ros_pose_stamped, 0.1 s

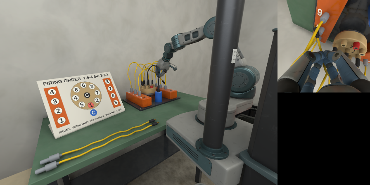R 633 -55 205, 64 -2 -77, 16 98 11, 0, tips 0 -6 160, 10 0 161, 0 8 160, -10 0 160. Base. Camera -284 475 355, 90 -33 -27, -36 -93 -5
pose: {position: {x: 0.6335, y: -0.0551, z: 0.2046}, orientation: {x: 0.094, y: 0.936, z: 0.025, w: 0.337}}
gripper: {position: 0.0000}
thumb: {thumb_x: 0.0000, thumb_y: -0.0065, thumb_z: 0.1596}
index: {index_x: 0.0096, index_y: 0.0000, index_z: 0.1608}
middle: {middle_x: 0.0000, middle_y: 0.0084, middle_z: 0.1605}
ring: {ring_x: -0.0104, ring_y: 0.0000, ring_z: 0.1600}
base: {forward: 0.0000, left: 0.0000, turn_left: 0.000}

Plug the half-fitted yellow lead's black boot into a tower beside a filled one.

pose: {position: {x: 0.6183, y: -0.0521, z: 0.2186}, orientation: {x: 0.120, y: 0.932, z: 0.085, w: 0.330}}
thumb: {thumb_x: 0.0000, thumb_y: 0.0325, thumb_z: 0.1276}
index: {index_x: -0.0443, index_y: 0.0000, index_z: 0.1064}
middle: {middle_x: 0.0000, middle_y: -0.0446, middle_z: 0.1069}
ring: {ring_x: 0.0407, ring_y: 0.0000, ring_z: 0.1086}
